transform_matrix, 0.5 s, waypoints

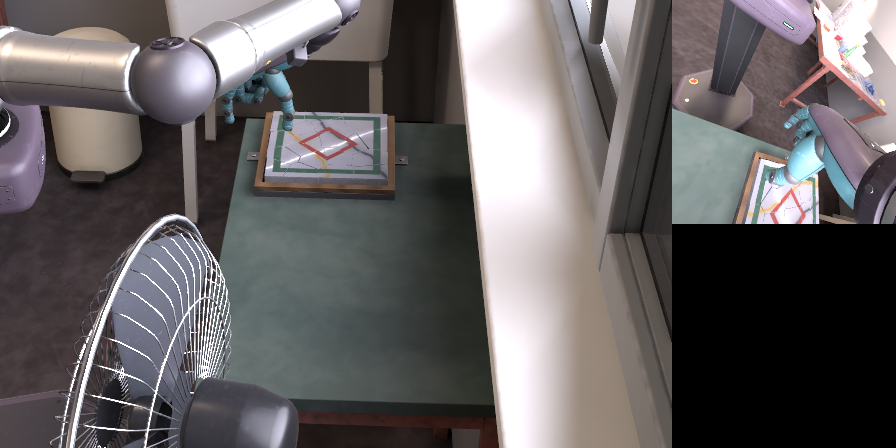R 476 62 148, 0 1 -100, -89 45 0, 52, tips 15 1 124, 15 92 125, 6 43 74, -10 40 66, -21 40 59. Base. Camera 235 -1382 1052, 20 77 -60, 97 -24 1
matrix: -0.448 -0.894 0.003 0.476 -0.894 0.448 0.006 0.062 -0.007 0.000 -1.000 0.148; gripper: 0.052; thumb: 0.015 0.001 0.124; index: 0.015 0.092 0.125; middle: 0.006 0.043 0.074; ring: -0.010 0.040 0.066; little: -0.021 0.040 0.059
base: 0.000 0.000 0.000

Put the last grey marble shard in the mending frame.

matrix: -0.447 -0.895 -0.003 0.467 -0.895 0.447 0.004 0.054 -0.002 0.005 -1.000 0.149; gripper: 0.051; thumb: 0.016 0.001 0.124; middle: 0.006 0.043 0.073; little: -0.022 0.040 0.059
